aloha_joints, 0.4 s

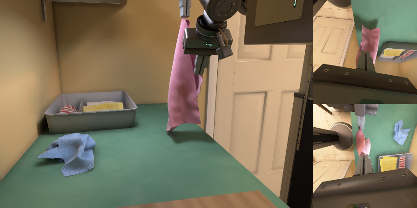R joints 132 14 -104 120 -58 29 -82, 408 -48 408, 3 13 -99, 97 23 6, 2. L joints 80 39 -84 129 -56 -1 80, 394 61 244, -6 -63 -77, 99 -13 3, 2. Torso joints 784. Base. Camera 617 674 301, -16 -96 -24, -99 16 0
[1.396, 0.673, -1.460, 2.252, -0.975, -0.025, 1.389, 0.02, 2.299, 0.248, -1.823, 2.093, -1.012, 0.503, -1.424, 0.02, 0.784, 0.000, 0.000, 0.000]

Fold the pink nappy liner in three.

[1.569, 0.706, -1.462, 2.344, -1.098, 0.044, 1.589, 0.00, 2.271, 0.268, -1.820, 2.120, -1.000, 0.479, -1.346, 0.05, 0.785, 0.000, 0.000, 0.000]
